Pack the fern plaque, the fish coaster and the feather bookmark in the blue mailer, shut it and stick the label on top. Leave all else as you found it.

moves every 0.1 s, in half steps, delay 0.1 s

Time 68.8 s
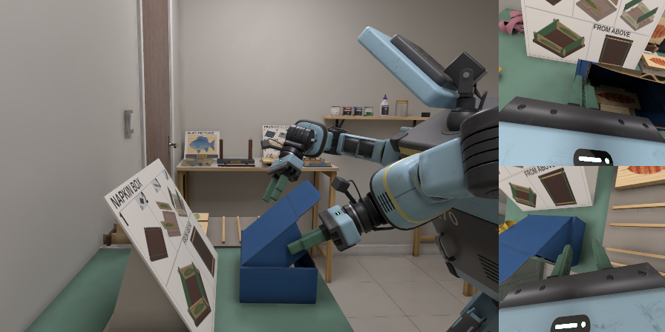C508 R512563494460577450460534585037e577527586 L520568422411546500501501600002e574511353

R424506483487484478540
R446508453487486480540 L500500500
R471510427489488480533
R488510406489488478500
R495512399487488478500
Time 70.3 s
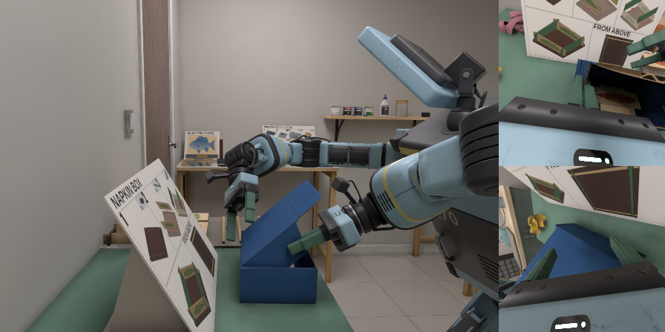C508 R494573454499572431460564566100e549533548 L520569422411545500501501600002e574510353

R522524499
R518522500
R512508499 L500500500502500501526
hold
hold
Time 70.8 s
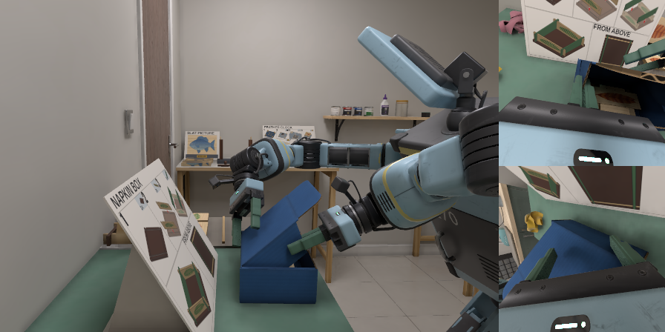C508 R498576454499572430460564566100e550535550 L520569422411545501501500600004e574510353

hold
L506496501500500498500
L537480500497502486500
L570460500496502474500e529446491
L573446497497500468500e540432487
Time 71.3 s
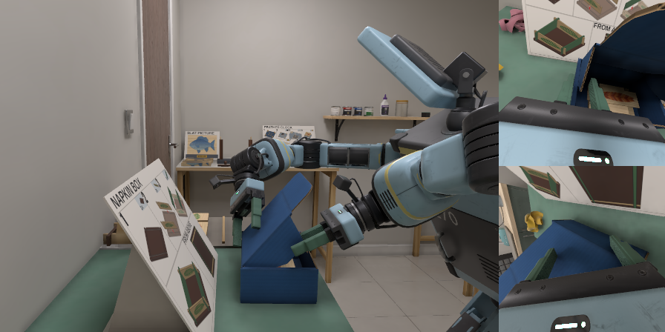C508 R498576454499572430461564566100e550535550 L523567422413549501501501600028e575508352

L561438496498498466500e543438484
R500502500 L546434502500498463500e535462482
L535432508500498463500e522474491
L521432520501498461500e507478513
L508432535501496461500e486486530
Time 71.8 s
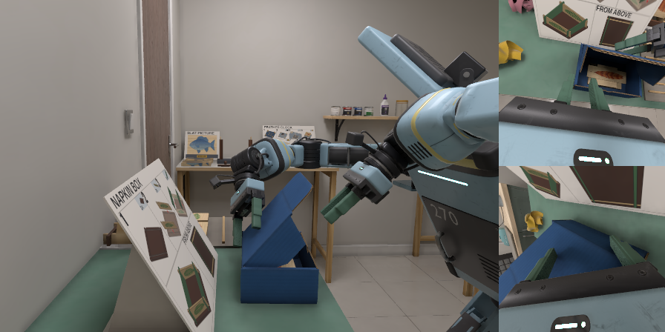C508 R498576454499572430461564566100e550535550 L538550423432573500501501600028e585495348

L498436552502498465500e473488551
L485444561501498469532
L471454568499498478500
L461466571499500488500
L461478561501500496500
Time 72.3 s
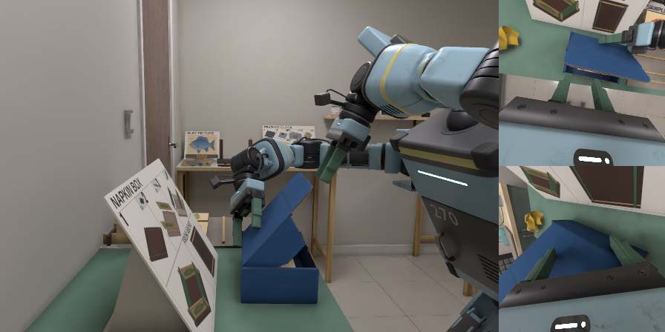C508 R498576454499572430461564566100e550535550 L536534437457590499499501600046e578490363

L466484547
L476490530
L488496517
L496498507
hold
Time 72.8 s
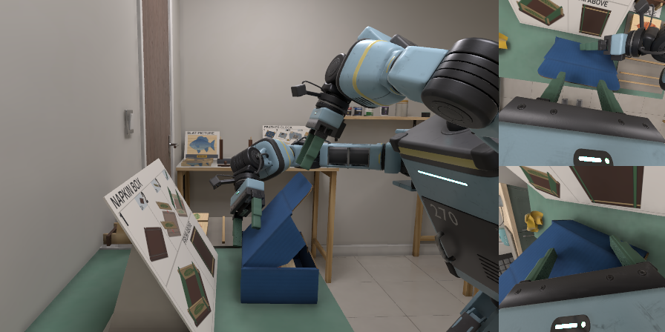C508 R498576454499572430460564566100e550535550 L528530448459591499499500600060e574490376

L500500500
hold
L500502500
L504514501
L509526502
L513530501499500506500
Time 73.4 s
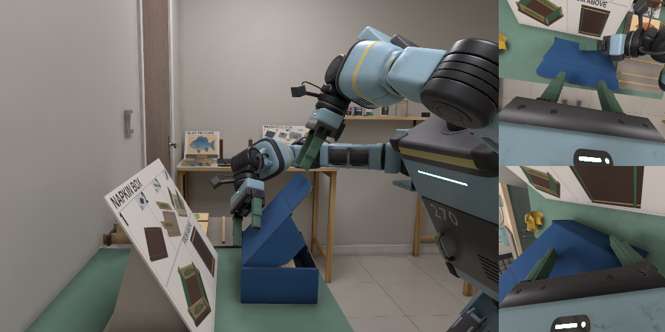C508 R498576454499572430460564566100e550535550 L529531449459591500499500600060e574490376

L516530500501500512500
R504500501500500498500 L522536499500500516500
R505498503 L528542498500500516500
R505500503502500500500 L528548498500500516500
R504502501504500501500 L522552499500500518500e500500500
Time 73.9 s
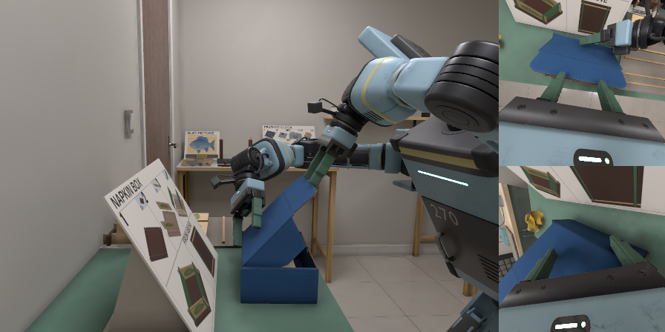C508 R499576454499572430461564566100e550535551 L535540449449586500500500600060e574491373

L512552499498498519500
L502550500498498519500
R504502499501500498500 L494554499498498519500
R506502499504500499500 L489554498498498517500
L489548498498498517500
